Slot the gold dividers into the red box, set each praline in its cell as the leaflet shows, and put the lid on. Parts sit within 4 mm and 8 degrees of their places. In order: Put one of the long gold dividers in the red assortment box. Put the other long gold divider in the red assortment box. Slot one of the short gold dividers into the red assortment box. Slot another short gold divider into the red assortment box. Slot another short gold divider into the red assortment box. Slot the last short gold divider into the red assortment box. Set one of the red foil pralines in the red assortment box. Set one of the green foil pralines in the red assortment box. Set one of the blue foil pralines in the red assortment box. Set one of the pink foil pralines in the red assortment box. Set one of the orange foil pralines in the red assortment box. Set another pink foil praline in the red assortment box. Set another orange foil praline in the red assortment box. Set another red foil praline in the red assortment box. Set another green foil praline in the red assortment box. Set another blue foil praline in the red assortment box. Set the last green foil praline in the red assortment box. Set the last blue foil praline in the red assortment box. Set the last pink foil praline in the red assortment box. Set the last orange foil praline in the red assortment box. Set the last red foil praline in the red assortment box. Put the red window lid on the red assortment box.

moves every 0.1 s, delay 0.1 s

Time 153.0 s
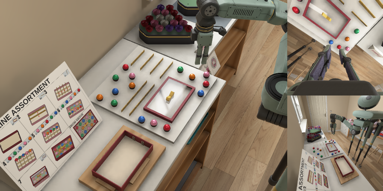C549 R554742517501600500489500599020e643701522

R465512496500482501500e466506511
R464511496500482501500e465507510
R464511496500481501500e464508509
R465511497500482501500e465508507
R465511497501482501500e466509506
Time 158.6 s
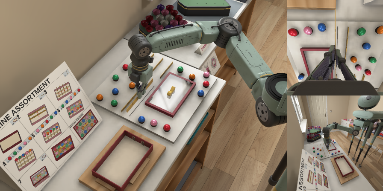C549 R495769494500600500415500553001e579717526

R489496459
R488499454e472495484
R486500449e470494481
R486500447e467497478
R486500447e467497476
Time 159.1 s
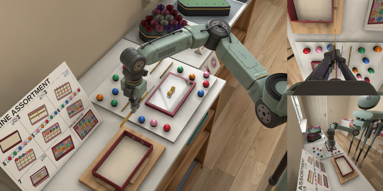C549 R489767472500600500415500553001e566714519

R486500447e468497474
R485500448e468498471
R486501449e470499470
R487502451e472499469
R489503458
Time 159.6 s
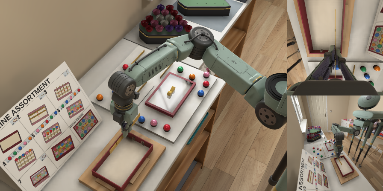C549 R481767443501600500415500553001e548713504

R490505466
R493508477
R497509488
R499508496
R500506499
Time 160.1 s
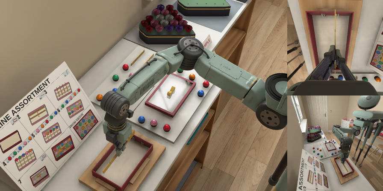C549 R477770427500600500415500553001e539715493

R500504500500501500500
hold
hold
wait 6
R499500501
R497500502
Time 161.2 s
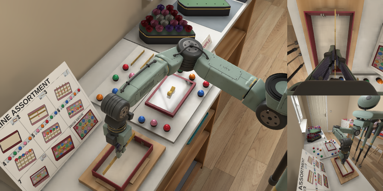C549 R477772427500600500415500553001e539716493

R496501502
R498502501
R500503500
R500504500
R500506500e500499500
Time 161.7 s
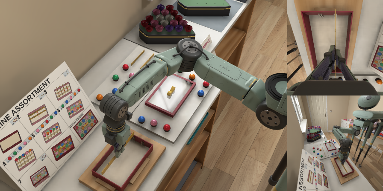C549 R476773428500600500415500553001e538717493

R500506500
R500505500
R500505500
R500506500
R500506500
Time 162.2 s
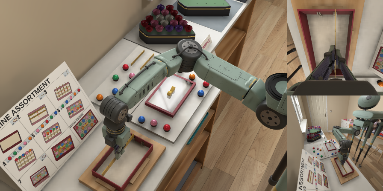C549 R476776428500600500415500553001e538717493

R500506500
R500505500
R500505500
R500505500
R500506500
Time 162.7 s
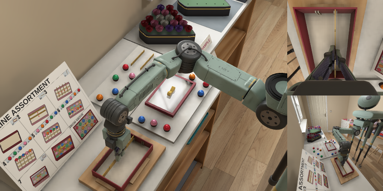C549 R476779428500600500415500553001e538719493

R500506500
R500505500
hold
hold
R500501500500500500510
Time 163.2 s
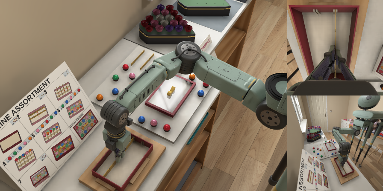C549 R476781428500600500415500553001e538720493

R500501500500500500508
hold
hold
R500497500
R500491500
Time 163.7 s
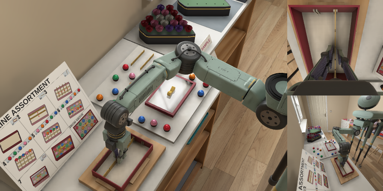C549 R476781428500600500415500553014e538720493

R500485502
R501482506e504488502
R503482512
R505484522
R507488532
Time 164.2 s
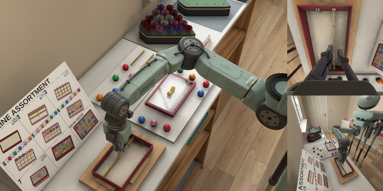C549 R476773431500600500415500553014e540716495

R509492542e522496526
R511496547e527496529
R512498552e530499530
R512499554e530502528
R512500555e531502526
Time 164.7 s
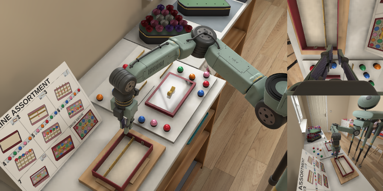C549 R482770456500600500415500553014e553715509

R512500554e530503523
R513500555e530503521
R513500555e530503519
R512501555e530503517
R512501554e527503514
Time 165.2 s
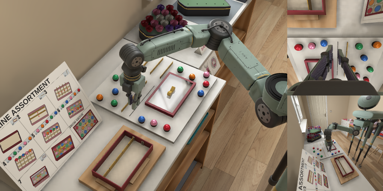C549 R489770486500600500415500553014e570716522

R512501554e525503512
R512502551500499500500e523503510
R510505546
R508508536501500500500
R505510524
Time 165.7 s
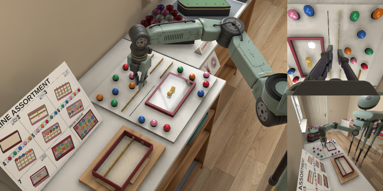C549 R495772512500600499415500553014e583719528

R503511515
R501509506
R500505501
hold
hold
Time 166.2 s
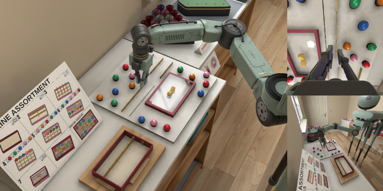C549 R496776518500600500415500553014e586722529

R496502494
R491505488e491500497
R487510482e485501495
R484514479e482504494
R488517483
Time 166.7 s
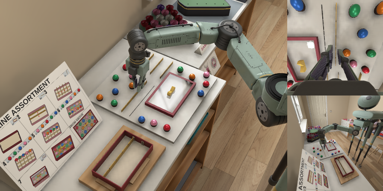C549 R492779512500600500415500553014e582722528

R493517490
R498514498
R499509499
R500505500
hold
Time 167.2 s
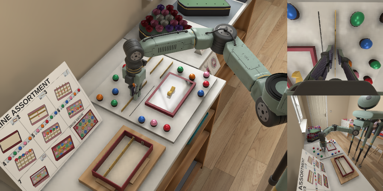C549 R489786508500600500415500553014e578726527

hold
hold
R500499500500500500486
hold
hold
hold
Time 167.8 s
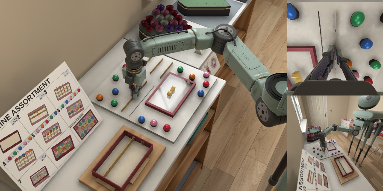C549 R489786509500600500415500553004e578726527

hold
hold
hold
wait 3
R500498500
R500493500
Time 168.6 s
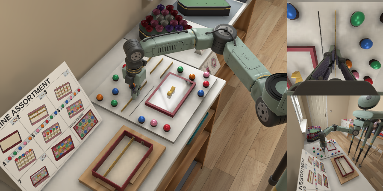C549 R489786509500600500415500553001e578726527

R500485499
R500478498e499487498
R500475494e498484497
R499474490
R499479486
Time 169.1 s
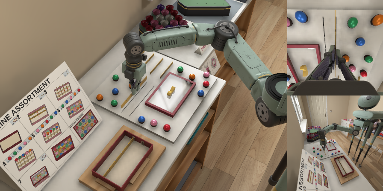C549 R489776507500600500415500553001e578721526

R499483482
R499485476
R499488472
R498492467e489492493
R497496462e485493491
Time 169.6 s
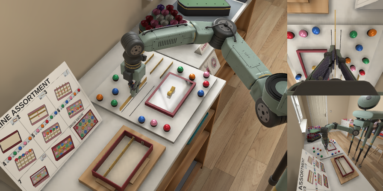C549 R489767495500600500415500553001e574717524

R497498457e483496490
R497499451e479496487
R497500448e479496486
R498500447e477497484
R498500447e476497482
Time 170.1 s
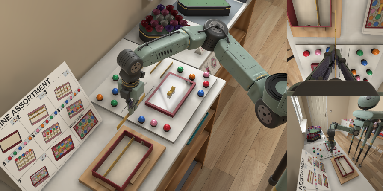C549 R487767469500600501415500553001e565714518

R497500448e474497479
R497500447e473499477
R497500447e473497474
R497501449e475496473
R497502452
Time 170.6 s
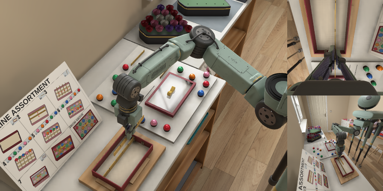C549 R485767441500600501415500553001e550712506

R498504458
R498506467
R499507477
R499508489
R500508497
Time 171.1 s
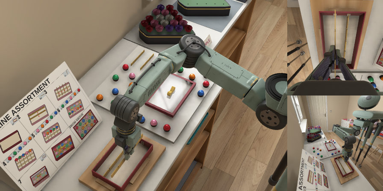C549 R484770423500600500415500553001e540713494

R500506500e500500500
R500504500
hold
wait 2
R500501500
R500502499500501500500
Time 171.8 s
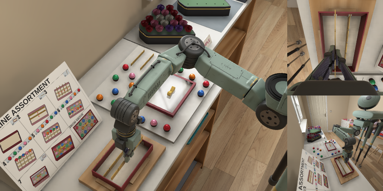C549 R484772422500600500415500553001e540714494

R500504499
R500505499
R500506500
R500506500
R500506500
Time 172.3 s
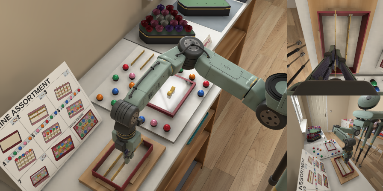C549 R484774422500600500415500553001e539715494

R500507500
R499507500
R500506500
R500505500
R500505500
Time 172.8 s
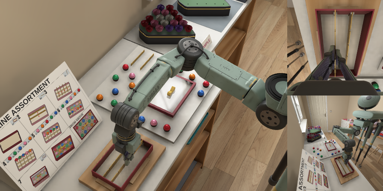C549 R484777422500600500415500553001e539717494

R500506501
R500506500
R500505500
R500505500
R500504500
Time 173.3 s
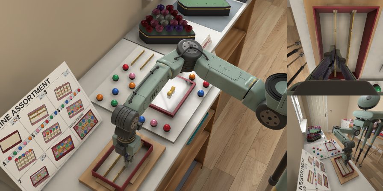C549 R484780422500600500415500553001e539718494

R500502500
hold
hold
R500500500
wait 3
R500500500500500500510
R500500500500500500508
hold
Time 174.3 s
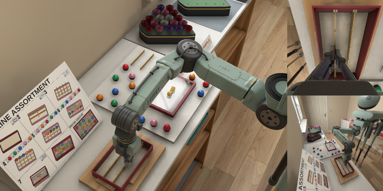C549 R484781422500600500415500553003e539719494

hold
R500498500
R500493500
R500487502
R501483506
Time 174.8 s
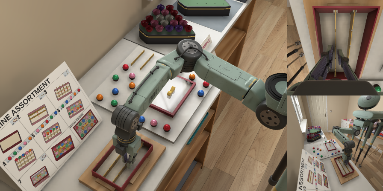C549 R484780422500600500415500553014e539718494

R504482512
R507485520
R510489529e518494521
R513493538e525493527
R515495544e530497531
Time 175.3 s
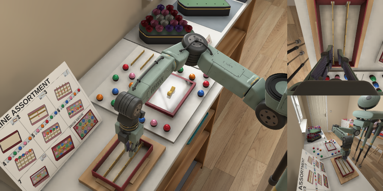C549 R487771431500600500416500553014e545715500

R516497549e533501532
R517500551e535504531
R517500551e536503528
R517500552e538503526
R517500551e538503523
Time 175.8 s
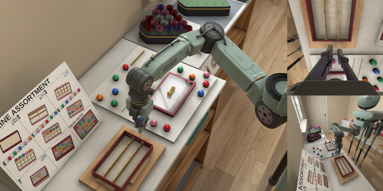C549 R496770457499600500415499553014e563715517

R517501551e539504521
R517500552e538504518
R517500551e537504515
R517500550e536505513
R517500551e536504511
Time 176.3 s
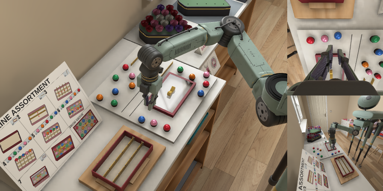C549 R505770484500600500415500553014e584717528

R517500552e533502508
R517500551500499499500e532504507
R517500551e528504505
R517500551e527505504
R517500552501500500500e526504503
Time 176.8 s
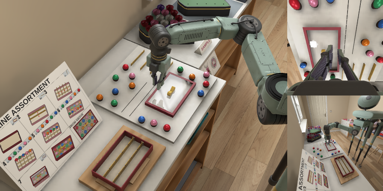C549 R515770512500600499415500553014e602720532

R517500552e522503502
R517502550e517503501
R516504549e517502500
R514505542
R511507533
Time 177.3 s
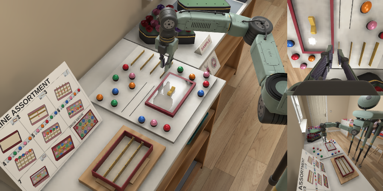C549 R524771539500600499415500553014e613722533

R507510521
R503511512
R501508505
R500505501
hold
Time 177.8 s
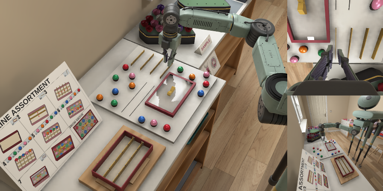C549 R527775550500600500415500553014e616725534

hold
hold
R498505498
R497512497
R497518497e498507501
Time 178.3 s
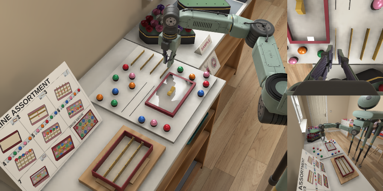C549 R527777549500600500415500553014e615726534

R498519498e501505500
R499515499e501505500
R500510500
hold
hold
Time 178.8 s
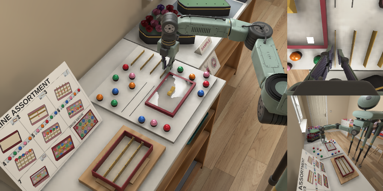C549 R526785549500600500415500553014e615729534

R500500500
hold
R500500500500500500486
hold
hold
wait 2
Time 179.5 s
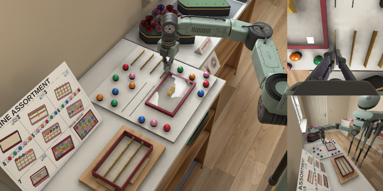C549 R526785549500600500415500553002e615729534

hold
hold
hold
R500499500
R500495500
R500489500
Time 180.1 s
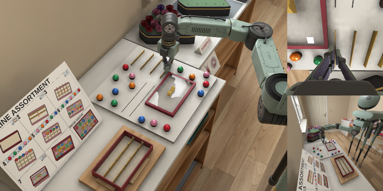C549 R526784549500600500415500553001e615729534

R499480499
R498474496500499500500
R497474492500498500500
R495477488500498500500e495487499
R494480484500496500500e493488499
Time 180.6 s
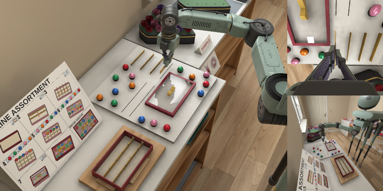C549 R525773546500600500414500551001e614725534

R492484480500495500500e492491499
R489488473499492500500e489494499
R487491469499490500500e488495499
R486494464500487500500e485497499
R484497458500485500500e481496498
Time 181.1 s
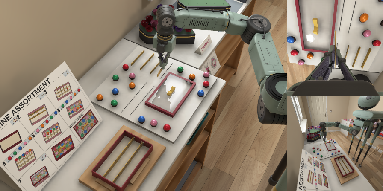C549 R520766533500600500408500539001e610720533

R482499454500483500500e479499498
R481500452500482500500e475499497
R481500451499482500500e473499496
R481500451499482500500e469499494
R481500451499482500500e468501493
